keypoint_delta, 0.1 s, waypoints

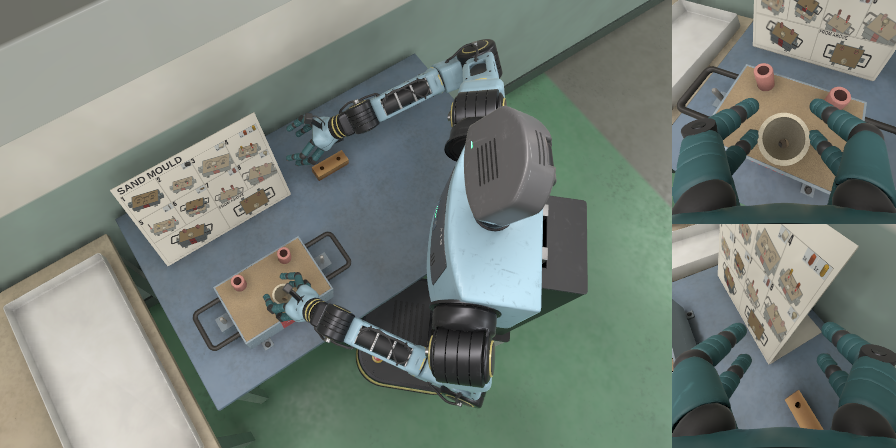R -107 1242 684, -79 61 -2, -2 0 100, 72, tips 19 -44 131, 19 44 131, -19 44 131, -19 -44 131. L -137 1277 292, -63 63 46, 59 0 81, 48, tips 19 32 131, 19 -32 131, -19 -33 131, -19 33 131. Base. Camera 2324, 0 94 35, 100 0 0

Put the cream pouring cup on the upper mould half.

R501499501501500494499501503t500500500i500500500m500499500r500500500 L494518498489501490500501494t500500500i500500500m500513498r500489498 B500500500
